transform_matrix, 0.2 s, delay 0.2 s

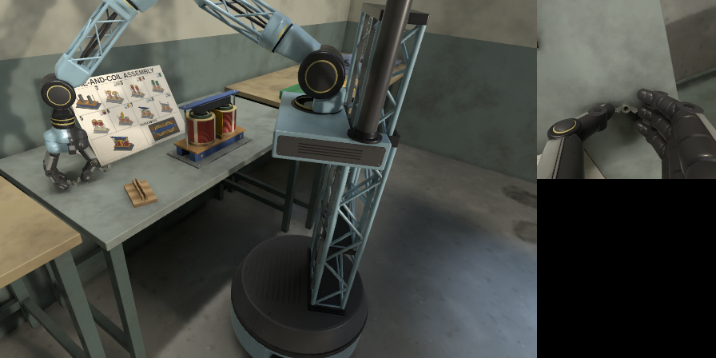R 802 185 807, 6 5 -100, 77 64 8, 37, tips 0 -31 175, 30 26 178, 0 29 178, -30 25 178. Base. Camera 137 994 1394, 4 -85 -53, -99 -10 8
matrix: -0.638 0.767 0.060 0.802 0.770 0.637 0.049 0.185 -0.001 0.077 -0.997 0.807; gripper: 0.037; thumb: 0.000 -0.031 0.175; index: 0.030 0.026 0.178; middle: 0.000 0.029 0.178; ring: -0.030 0.025 0.178
base: 0.000 0.000 0.000

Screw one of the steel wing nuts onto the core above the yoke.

matrix: -0.637 0.768 0.060 0.800 0.771 0.635 0.048 0.184 -0.001 0.077 -0.997 0.822; gripper: 0.020; thumb: 0.000 -0.013 0.170; index: 0.030 0.018 0.175; middle: 0.000 0.014 0.174; ring: -0.030 0.018 0.175
